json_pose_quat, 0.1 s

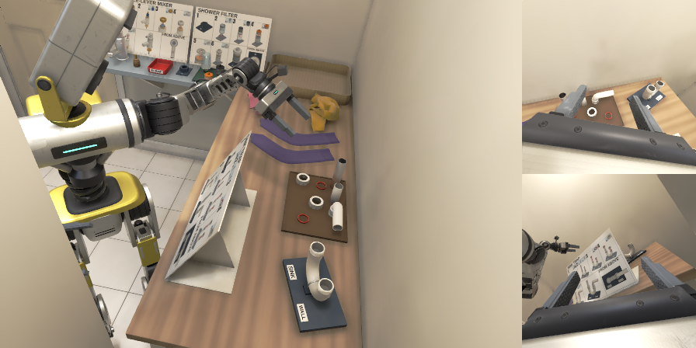R 216 -59 136, 46 85 26, 85 -34 -41, 110. L 217 559 357, 73 46 -50, 46 -88 -15, 78. Base. Camera 878 -15 923, -61 43 -67, 50 86 10
{"right": {"position": [0.216, -0.059, 0.136], "rotation": [0.544, -0.579, -0.189, -0.577], "gripper": 0.110}, "left": {"position": [0.217, 0.559, 0.357], "rotation": [0.179, -0.848, -0.170, -0.468], "gripper": 0.078}, "base": [0.000, 0.000, 0.000]}

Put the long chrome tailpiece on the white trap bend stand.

{"left": {"position": [0.213, 0.594, 0.328], "rotation": [0.192, -0.846, -0.242, -0.435], "gripper": 0.073}}
